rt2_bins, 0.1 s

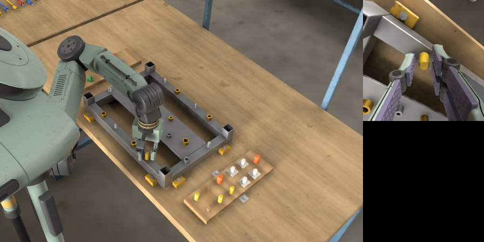R 473 -133 64, 0 0 -100, -49 87 0, 24. Base. Camera -139 -736 1146, 54 42 -73, 67 -74 6

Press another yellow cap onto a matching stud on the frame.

0 128 128 129 128 128 128 194 128 128 128
